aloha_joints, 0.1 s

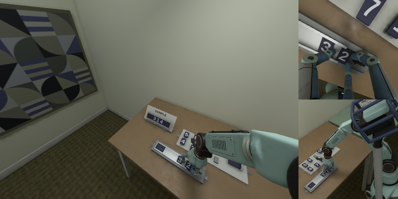R joints -27 25 110 -6 35 118, 385 220 32, 0 3 -100, 7 -100 -3, 36, tips 0 -44 147, 15 9 147, -15 9 147. Torso joints 191. Base. Camera 46 264 676, 64 50 -59, 61 -79 0
[-0.479, 0.434, 1.928, -0.104, 0.604, 2.062, 0.26, 0.000, -0.044, 0.147, 0.015, 0.009, 0.147, -0.015, 0.009, 0.147, 0.191, 0.000, 0.000, 0.000]

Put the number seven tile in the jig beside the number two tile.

[-0.508, 0.448, 1.902, -0.107, 0.614, 2.093, 0.26, 0.000, -0.043, 0.147, 0.014, 0.008, 0.146, -0.014, 0.008, 0.146, 0.191, 0.000, 0.000, 0.000]
